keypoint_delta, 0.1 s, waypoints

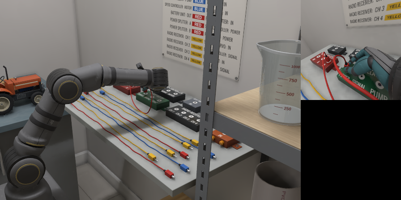R -16 461 1210, -58 61 54, 68 0 74, 0, tips 13 30 104, 14 48 105, 5 38 52. Base. Camera 511, 0 39 92, 100 0 0

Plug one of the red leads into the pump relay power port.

R500511501501501500501501500t503526488i504475487m500500500 B500500500
